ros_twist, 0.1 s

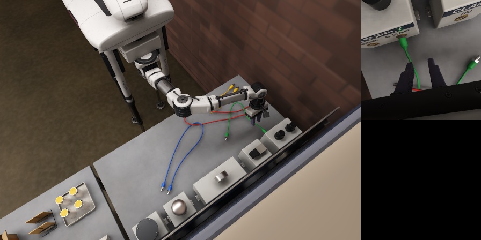R 805 330 117, 30 -1 -95, -4 -100 0, 29. Base. Camera 1042 -269 1177, -40 22 -89, 55 83 -5

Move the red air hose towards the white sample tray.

twist: {linear: {x: -0.159, y: -0.170, z: -0.009}, angular: {x: -0.07, y: 0.16, z: -0.22}}
gripper: {position: 0.029}
cmd_vel: {linear: {x: 0.000, y: 0.000}, angular: {z: 0.00}}
